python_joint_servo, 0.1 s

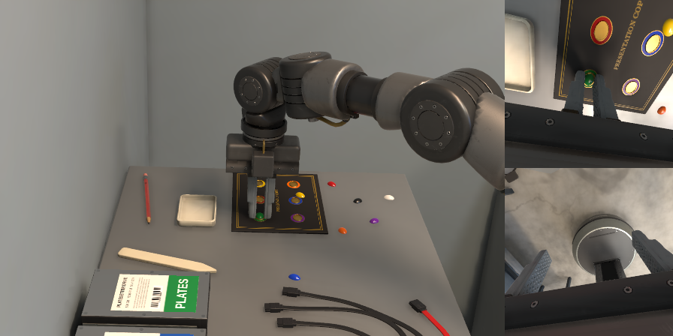R joints 143 -11 -130 98 -32 45 -156, 456 34 64, 0 0 -100, 0 -100 0, 110. L joints -56 131 -25 35 -7 76 -52, 458 808 17, 0 0 -100, 15 -99 0, 13. Torso joints 526. Camera -678 673 629, 90 12 -43, 15 -99 4
right.servo_j([2.496, -0.189, -2.261, 1.704, -0.553, 0.793, -2.723])
right.gripper.move(0.110)
left.servo_j([-0.982, 2.281, -0.437, 0.614, -0.118, 1.324, -0.903])
left.gripper.move(0.013)
torso.move(0.526)

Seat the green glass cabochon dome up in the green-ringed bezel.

left.servo_j([-0.984, 2.280, -0.436, 0.612, -0.117, 1.326, -0.902])
left.gripper.move(0.021)
